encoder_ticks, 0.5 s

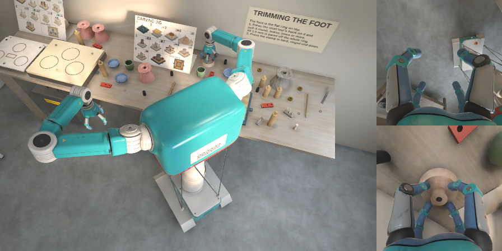R joints 60 61 -62 64 85 -78 -29, 544 -465 39, 1 0 -100, 74 67 1, 50, tips 0 -32 123, 31 0 123, 0 32 123, -31 0 123. L joints 72 95 -68 126 -81 82 -7, 356 377 186, 0 1 -100, 58 -82 -1, 90, tips 0 52 123, 51 0 123, 0 -52 123, -52 0 123. Torso joints 400. Base. Camera -478 323 1256, 44 -27 -86, -52 -85 0
2728,2745,1339,2772,3010,1157,1723,50,0,-32,123,31,0,123,0,32,123,-31,0,123,2869,3127,1276,3486,1130,2980,1971,90,0,52,123,51,0,123,0,-52,123,-52,0,123,400,0,0,2048

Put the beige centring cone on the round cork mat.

2726,2741,1338,2768,3008,1160,1722,41,0,-23,123,23,0,123,0,24,123,-23,0,123,2869,3127,1276,3486,1130,2980,1972,90,0,52,123,51,0,123,0,-51,123,-52,0,123,400,0,0,2048
